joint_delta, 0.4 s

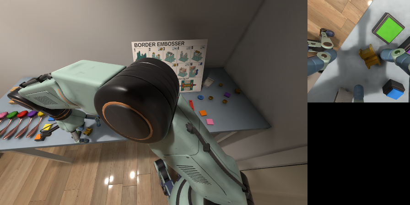R joints -51 29 75 -11 74 63, 357 414 35, -7 -9 -99, 99 -15 -5, 77, tips 0 -47 147, 40 23 147, -40 23 147. Torso joints 72. Base. Camera 77 185 507, 57 -20 -80, -34 -94 0

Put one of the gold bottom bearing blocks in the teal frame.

R503511516497472501501t500500500i500500500m500500500 B500500500
